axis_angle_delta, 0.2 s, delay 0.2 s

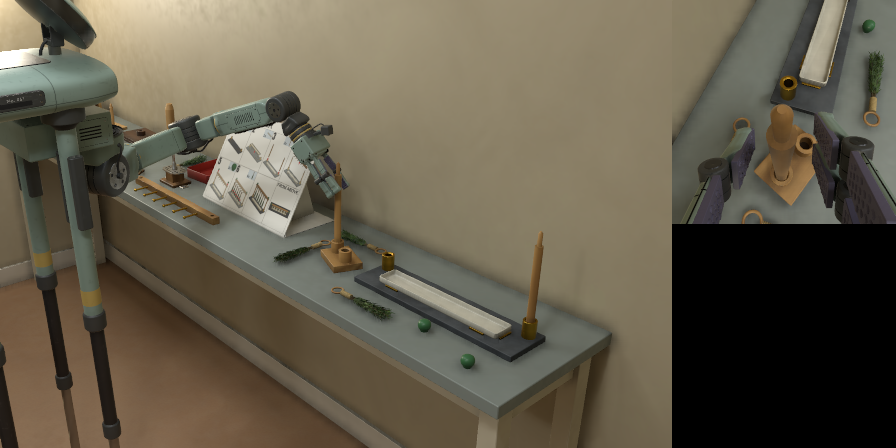R 696 -355 207, 18 -65 -74, -96 -28 1, 46. Base. Camera -546 -1711 892, 62 68 -40, 74 -67 1

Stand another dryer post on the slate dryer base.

position: 0.2 -0.5 -0.6; rotation: -0.30 -0.87 0.40 0.1; gripper: 1.3
base: 0.0 0.0 0.0
